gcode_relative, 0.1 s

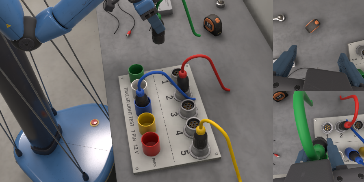R 502 -4 234, 33 18 -93, 49 -87 0, 37. L 571 234 238, 24 0 -97, 0 -100 0, 94. Base. Camera 737 -829 922, -25 61 -75, 96 26 -10

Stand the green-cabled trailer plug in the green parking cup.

T1 G91 G1 X-18.9 Y-8.2 Z-11.4 A0.0 B0.0 C0.0 S0.0
